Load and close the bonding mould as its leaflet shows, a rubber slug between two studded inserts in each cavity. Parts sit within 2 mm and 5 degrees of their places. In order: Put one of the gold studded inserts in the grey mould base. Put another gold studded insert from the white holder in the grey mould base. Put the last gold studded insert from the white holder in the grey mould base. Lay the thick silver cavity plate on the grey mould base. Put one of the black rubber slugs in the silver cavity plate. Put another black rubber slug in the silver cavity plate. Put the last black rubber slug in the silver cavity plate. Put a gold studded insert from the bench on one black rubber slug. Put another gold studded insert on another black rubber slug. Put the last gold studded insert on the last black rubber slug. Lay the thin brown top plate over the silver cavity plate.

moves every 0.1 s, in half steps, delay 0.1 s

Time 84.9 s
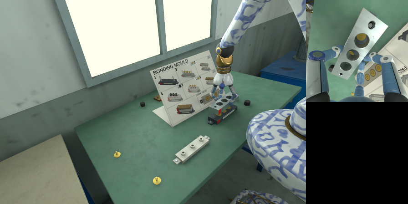C531 R574619433502600493440507580043t500456646i510520640m490520640e595490394

R500500497
R500500497
R500502497
R500502497
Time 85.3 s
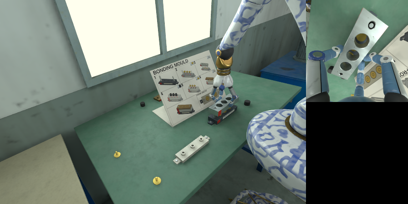C531 R574621433502600493440507580043t500456646i510520640m490520640e594491395

R500502497
R500502497
R500502497
R500502497
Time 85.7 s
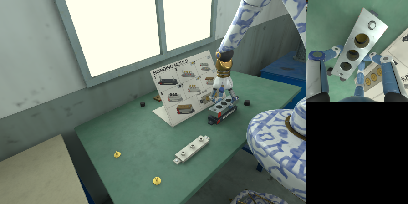C531 R574624433502600493440507580043t500456646i510520640m490520640e594493397

R502502496
R502504496
R500506497
R502508496
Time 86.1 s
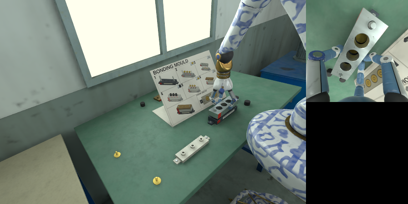C531 R574625433502600493440507580043t500456646i509519640m490520640e593493398

R500510497
R502504496
R502506496
hold
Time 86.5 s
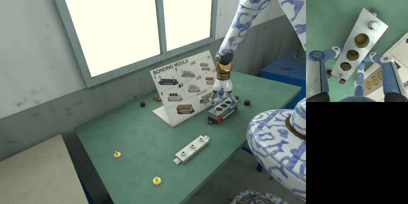C531 R574627433502600493440507580043t500456646i509520640m490520640e592495399

R502500496
hold
Ri494481493m507481493
R502508496500500500500t500524494i493488495m508489495
R502510496t500508499i498495499m502495499
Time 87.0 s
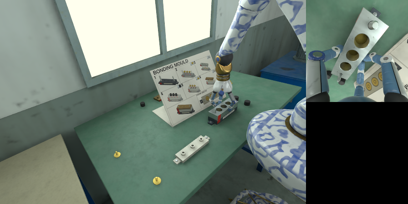C531 R574628433502600493440507580043t500456646i509519640m490520640e592495400

Rt500499500i501500500m499500500
Rt500498500m498500500
Rt500498500i503500501m497500501
Rt500498500i503500501m497500501
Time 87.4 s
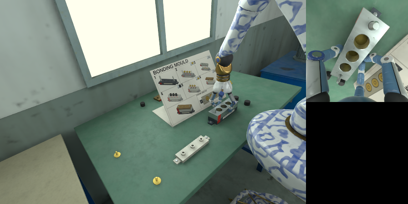C531 R574629433502600493440506579046t500454646i509521640m490521640e592496400

R503498498t500495500i510502502m490502502
R502492499t500490501i526511505m475510505
R502484499t500488501i538510505m463510505
R500476500t500493500i530505503m471504503
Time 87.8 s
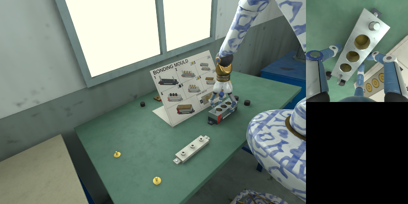C531 R574628433502600493440507580062t500448646i520525643m479525643e592495400

R500472500t500499500i513498501m487498501
R500474500t500503500
R500478500t500504500i498497501m502498501
Rt500504500
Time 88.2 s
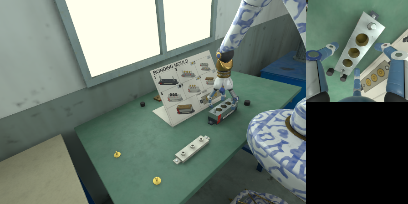C531 R575623433502600493440507580095t500443647i547528646m453528646e594492397

R500496500t500503500m501499500
hold
hold
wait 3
R500500503
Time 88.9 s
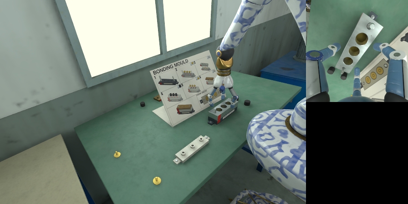C531 R575621433502600493440507580090t500447647i546526647m455526647e594492396

hold
R500500500
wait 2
R507488505t500504500i496497500m505497500
R517476515500502500500t500510500i491494500m510494500
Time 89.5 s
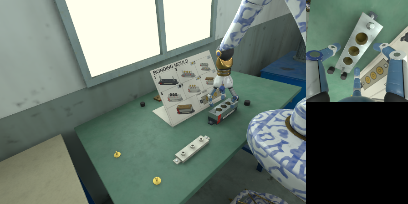C531 R574622433502600493440507580090t500447647i546526647m455526647e594492396

R540472537502512499500t500511500i490494500m510494500
R563476557504524499500t500501500i498499500m501499500
R578480573506540501500t500509499i489494498m511494498
R586488577507550499500t500503500i497499500m502499500
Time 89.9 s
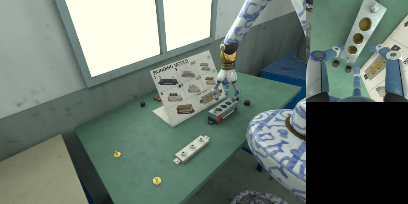C531 R583616441502600494447506585070t500456647i537521647m463521647e599490396

R583500577507550499500t500502500i498499500
R573512567507542499500t500501500m498501501
R555526551504528499500
R535538531504516499500
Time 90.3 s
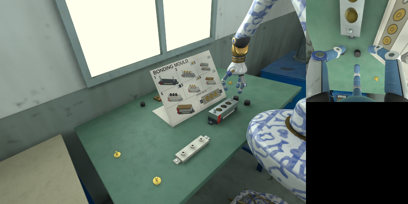C531 R600616457500600498479501598063t500460647i534519647m466520647e604493402

R517538515503508500500
R505528503
R500516500
R498506501
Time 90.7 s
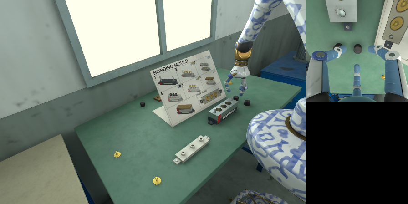C531 R605623461500600500487500599062t500461647i534519647m466520647e605498409

hold
hold
hold
R502518503t500505500i495497500m505497500
R505534506t500511500i490494500m510494500
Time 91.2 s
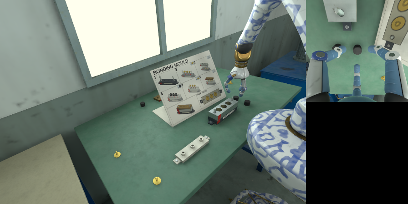C531 R605624461500600500487500599062t500461647i534519647m466520647e605498409

R503538508t500512500i490494500m511494500
R502532503t500512500i489494500m511494500
R500522500t500512500i489494500m511494500
R500512500t500501499i498499499m502498499
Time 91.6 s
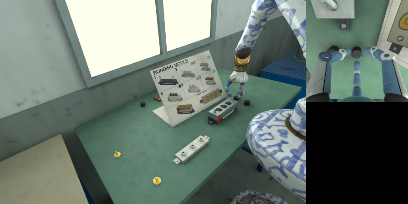C531 R606632462500600500487500599037t500474647i523513647m477514647e605503414

R500504500t500505498i493496497m507496497
Rt500507497i492495496m509495496
hold
hold
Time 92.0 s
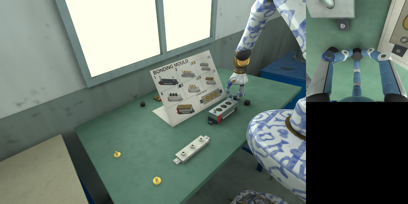C531 R606633462500600500487500599025t500480646i518510646m482510646e605504415

Rt500504499i494497498m506496498
Rt500503499i495497498m505497498
R500496500
R499482498
R496462495i495498498
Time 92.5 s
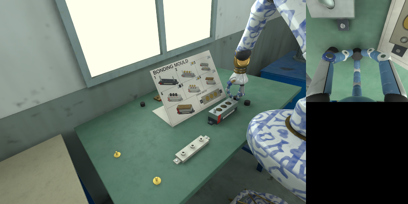C531 R606633462500600500487500599025t500480646i518510646m483510646e605504415

R488440484500496500500
R476424473500492500500
R456424451499486498500
R438434434499482498500t500505498i494497497m506496497
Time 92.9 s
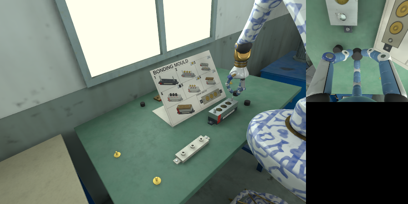C531 R603621459500600501484499599025t500480646i518510646m483510646e605496406

R425450421500480500500i493496497m507495497
R421466412498478501500t500506498
R426482419497480500500
R433496428497484500500
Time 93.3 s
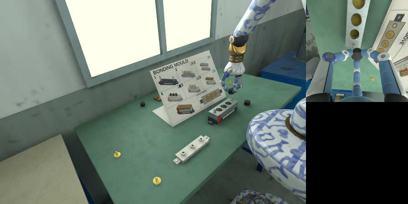C531 R588610443500600501470499595024t500480646i517510646m482510646e602486390

R448516444497490500500m508496496
R466532463500494500500
R484534482t500505498i494497498m507497497
R495528494t500504498i495498498m505497497
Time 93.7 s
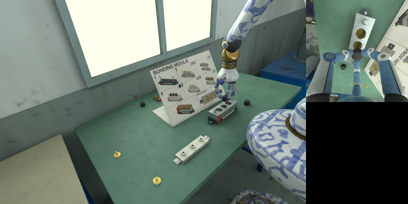C531 R576613431500600501462499593024t500480646i517510646m483510646e598485385

R500516500498500501500i494497498
Rm506496498
R500500500
Rt500504499i496498498m505497498
